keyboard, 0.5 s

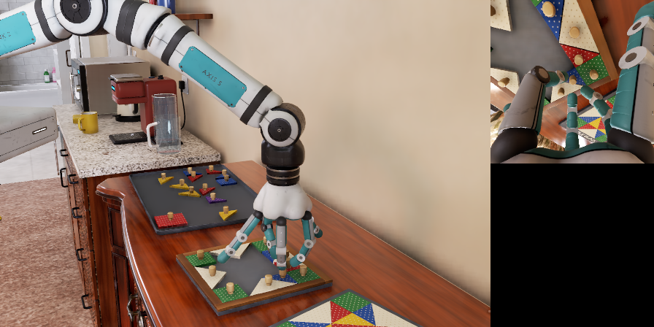R 64 444 899, 0 100 0, 49 0 -87, 30, tips 0 -24 147, 109 -35 133, 13 18 147, -13 19 147, -108 -35 134. Camera 499, 0 28 96, 100 1 0

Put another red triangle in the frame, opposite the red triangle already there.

> a32 r14 w94 e3 index 2 -1 -2 little -1 0 -1
